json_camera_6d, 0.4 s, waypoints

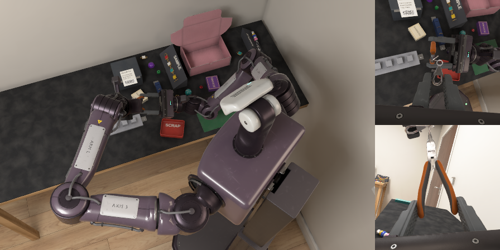R -176 -85 1529, -94 0 -34, -4 -99 12, 56. L -190 -67 1393, 19 -6 98, 98 -6 -20, 17. Base. Camera 1521, 2 -45 -90
{"right": {"position": [-0.176, -0.085, 1.529], "rotation": [0.338, -0.124, -0.933, -0.038, -0.992, 0.118], "gripper": 0.056}, "left": {"position": [-0.190, -0.067, 1.393], "rotation": [-0.073, -0.996, -0.048, 0.979, -0.062, -0.197], "gripper": 0.017}, "base": [0.000, 0.000, 0.000]}

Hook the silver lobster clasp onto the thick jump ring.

{"right": {"position": [-0.176, -0.085, 1.529], "rotation": [0.338, -0.125, -0.933, -0.038, -0.992, 0.119], "gripper": 0.047}, "left": {"position": [-0.189, -0.068, 1.395], "rotation": [-0.073, -0.996, -0.049, 0.979, -0.062, -0.196], "gripper": 0.013}, "base": [0.000, 0.000, 0.000]}
